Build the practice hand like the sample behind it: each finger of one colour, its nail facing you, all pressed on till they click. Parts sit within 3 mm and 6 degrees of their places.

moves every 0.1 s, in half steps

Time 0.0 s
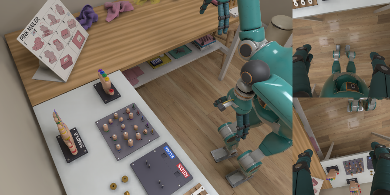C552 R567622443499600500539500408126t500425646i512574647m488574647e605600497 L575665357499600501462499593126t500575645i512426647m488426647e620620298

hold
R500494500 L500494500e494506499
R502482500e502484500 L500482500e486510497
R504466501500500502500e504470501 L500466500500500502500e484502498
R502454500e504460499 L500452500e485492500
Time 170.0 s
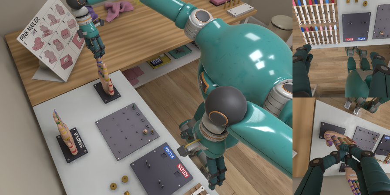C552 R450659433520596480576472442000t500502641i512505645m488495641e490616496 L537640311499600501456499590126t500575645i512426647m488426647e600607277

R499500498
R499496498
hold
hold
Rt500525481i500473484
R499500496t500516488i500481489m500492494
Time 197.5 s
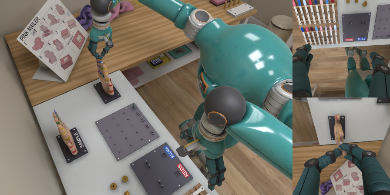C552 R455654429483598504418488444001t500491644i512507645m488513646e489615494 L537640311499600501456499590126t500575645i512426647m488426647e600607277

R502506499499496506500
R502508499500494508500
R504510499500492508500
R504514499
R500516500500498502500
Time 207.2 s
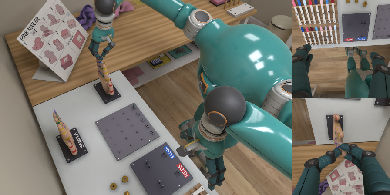C552 R455655429479598501422483440001t500491644i512506646m488512645e491615497 L537640310499600501456499590126t500575645i512426647m488426647e600607277

R500506500491502485500
R500506500489500485500
R500506498489500487500
R500508498494502492500
R500512500t500530482i500479489m500464476
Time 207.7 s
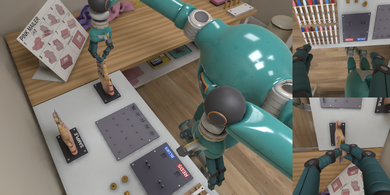C552 R455657428490599493419488442001t500491644i512506646m488512645e491616498 L537640311499600501456499590126t500575645i512426647m488426647e600607277

R500514500
R500512502
R500510502
R500510500
hold
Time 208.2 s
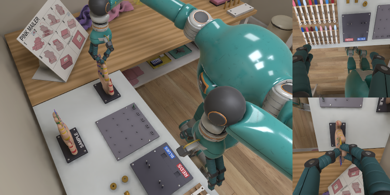C552 R455660428490599493419488443001t500490644i512506646m488512645e491617499 L537640311499600501456499590126t500575645i512426647m488426647e600607277

hold
hold
R500514498t500532480m500464475
R502526499
R502532500500498498500
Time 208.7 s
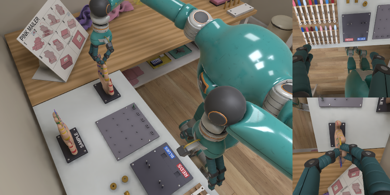C552 R455661428489599492419487443001t500490644i512506645m488512645e491617499 L537640311499600501456499590126t500575645i512426647m488426647e600607277

R502536500t500535475i500474484m500471485
R502538499
R502534499
R500522498
R500510498
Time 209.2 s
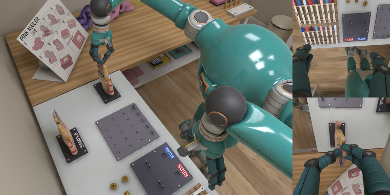C552 R455661429489599492419487443001t500491644i512507645m488513645e491618500 L537640311499600501456499590126t500575645i512426647m488426647e600607277

R500504498e499494496
R500498498
R500496498
hold
hold
R500500498t500526484i500479488m500476489
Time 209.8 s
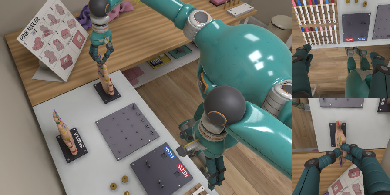C552 R455661429490599493419488442001t500491643i512507646m488513646e491617499 L537640311499600501456499590126t500575645i512426647m488426647e600607277

R500498498500500500500t500510496i500492497m500491497
R500484498500502500500t500499500i500501500m500501500
R501468496499508498500t500498500i500502500m500502500
R504450493495526497500t500498499i500503499m500503499
R512450493495548495500t500496500i500506500m500504500
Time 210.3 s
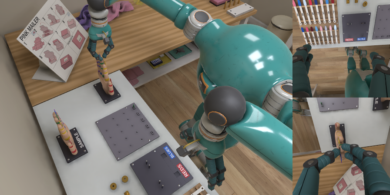C552 R456653427491599492412489455007t500489644i512509646m488515646e491615498 L537640310499600501456499590126t500575645i512426647m488426647e600607277

R525464484494564492500t500495501i500508501m500502501
R534480471492574490500t500495502
R537500468491580487500t500496501i500504500
R536514470493580488500e500490494
R533522475493580486500t500498500
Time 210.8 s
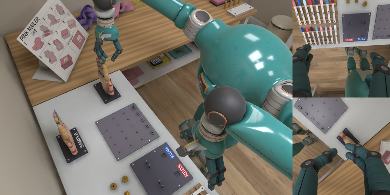C552 R465652420495599489403498524017t500483645i512516646m488517647e490613495 L537640311499600501456499590126t500575645i512426647m488426647e600607277

R531526477493582486500i500501500
R528530478495582486500
R526528480495582486500
R523528481496580484500
R521530481496580484500
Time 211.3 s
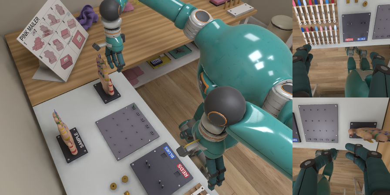C552 R472658415500599486441511580018t500482645i512517646m488517647e489614494 L537640311499600501456499590126t500575645i512426647m488426647e600607277

R521530483498580485500e499500498
R521530483498582483500e499500498
R520530484498580483500e498504500
R520534484501580482500e497504497
R518534484501580482500
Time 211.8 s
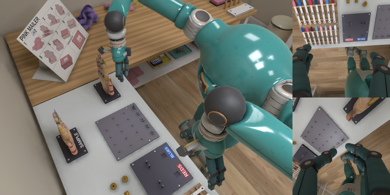C552 R478668410505598483521516596018t500482645i512517646m488517647e488615493 L537640311499600501456499590126t500575645i512426647m488426647e600607277

R518532484501580482500
R518534486502580482500
R518536486503580480500
R517540488503580480500
R516542487505580479500e496502493
